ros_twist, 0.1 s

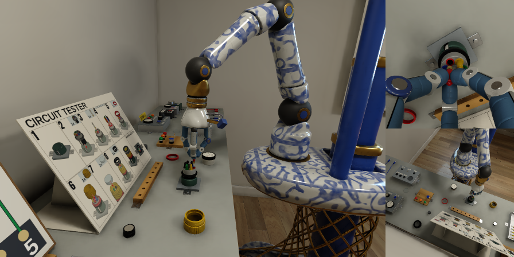R 396 220 112, 2 1 -100, 84 55 2, 3, tips 0 -10 146, 8 5 146, -8 5 146. Base. Camera 301 856 390, 15 -94 -29, -99 -17 3

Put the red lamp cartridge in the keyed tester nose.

twist: {linear: {x: 0.001, y: 0.000, z: -0.009}, angular: {x: 0.00, y: 0.00, z: 0.00}}
gripper: {position: 0.000}
thumb: {thumb_x: 0.000, thumb_y: 0.000, thumb_z: 0.000}
index: {index_x: 0.000, index_y: 0.000, index_z: 0.000}
middle: {middle_x: 0.000, middle_y: 0.000, middle_z: 0.000}
cmd_vel: {linear: {x: 0.000, y: 0.000}, angular: {z: 0.00}}
